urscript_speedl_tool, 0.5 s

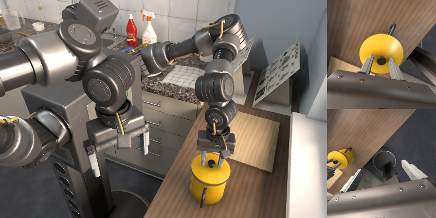R -93 431 383, 0 100 0, -84 0 -55, 110. L 166 629 544, 0 100 0, -99 0 15, 42. Base. Camera 1629, 1 60 80, 100 -1 0

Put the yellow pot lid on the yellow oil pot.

speedl(in_tool([0.000, 0.000, 0.000, 0.00, 0.00, 0.00]), a=5) # right
rq_move(0) # right
speedl(in_tool([-0.014, 0.008, -0.070, 0.00, 0.00, 0.00]), a=5) # left
rq_move(92) # left
set_base([0.000, 0.000, 0.000])
